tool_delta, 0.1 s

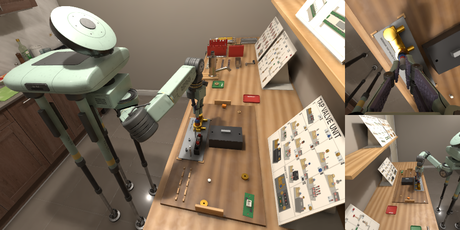R 53 584 787, 0 100 0, 71 0 -70, 12. Base. Camera 727, -7 60 80, 99 12 0

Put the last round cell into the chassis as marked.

R500500500500500500497 B500500500
